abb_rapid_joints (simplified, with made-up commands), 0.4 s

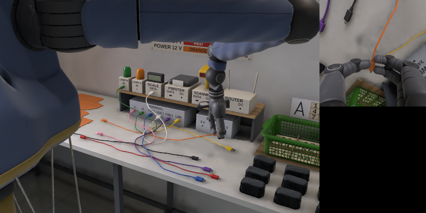R joints 93 62 -114 110 -69 -14 107, 680 -467 72, 10 -9 -99, 88 48 5, 5, tips 0 -16 158, 15 11 159, -15 12 160. Torso joints 779. Base. Camera -550 -763 662, 85 39 -35, 42 -91 0
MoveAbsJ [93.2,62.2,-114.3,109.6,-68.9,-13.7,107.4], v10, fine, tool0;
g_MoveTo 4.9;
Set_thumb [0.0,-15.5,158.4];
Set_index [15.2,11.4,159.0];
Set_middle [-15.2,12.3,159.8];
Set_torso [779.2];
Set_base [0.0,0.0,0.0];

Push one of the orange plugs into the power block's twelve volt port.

MoveAbsJ [93.9,62.3,-115.5,108.9,-66.1,-12.7,89.7], v30, fine, tool0;
g_MoveTo 0.0;
Set_thumb [0.0,-2.3,150.5];
Set_index [15.2,2.8,154.8];
Set_middle [-15.2,0.5,153.8];
Set_base [-0.1,0.0,0.0];
